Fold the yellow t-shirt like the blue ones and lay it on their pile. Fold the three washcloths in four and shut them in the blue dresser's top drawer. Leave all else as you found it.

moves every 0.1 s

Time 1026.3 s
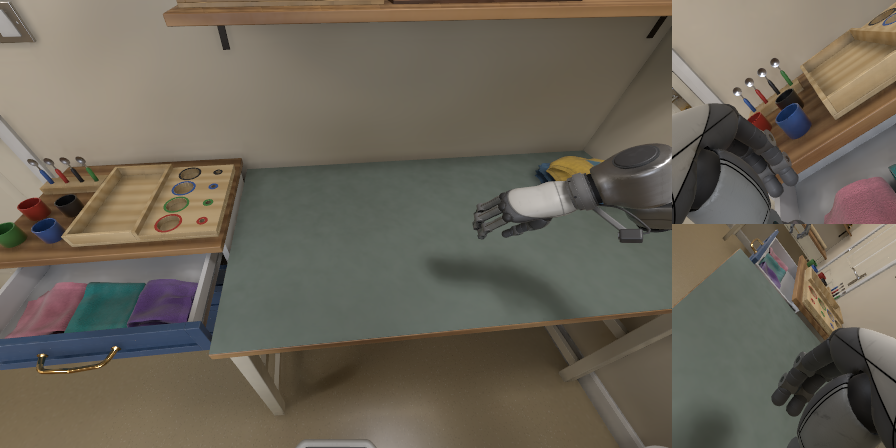C546 R586611349490595530401488504039t514523634i525579635m507579635r489579631e649530266 L312631324495595529516530406028t515471634i525427635m507428635r489427631e350522239 E500546

L503529521t501497500i500504500m500505500r500505500
L503528521499501500500t500497500i500504500m500505500r500505500
L503528521498502500500t501497500i500504500m500505500r500505500
L503528521498502500500t501497500i500504500m500505500r500504500
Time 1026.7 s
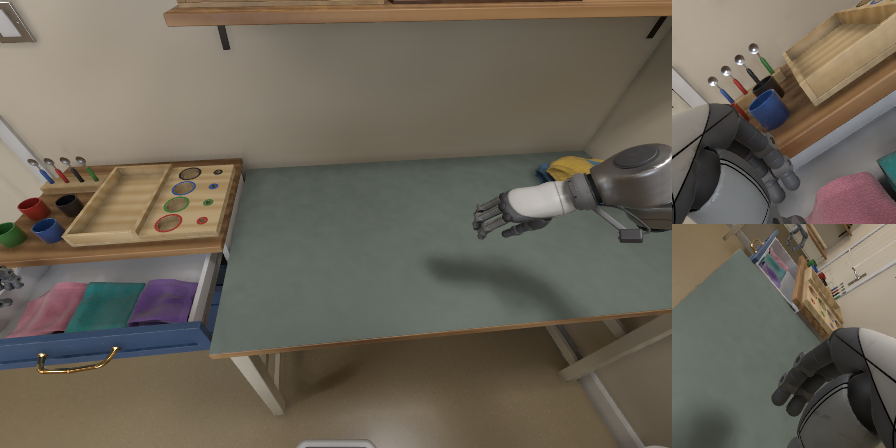C546 R586611350490595530401488504039t514523634i525579635m507579635r489579631e648530266 L314644333496596527514527405019t516468634i525432635m507434635r489433632e345541237 E500546

L502525518499502500500t501497500i500504500
L501521515499501500500t501497500i500504500m500503500r500503500
L500519513t501496500i500504500
L501518514499501500500i500503500m500502500r500502500
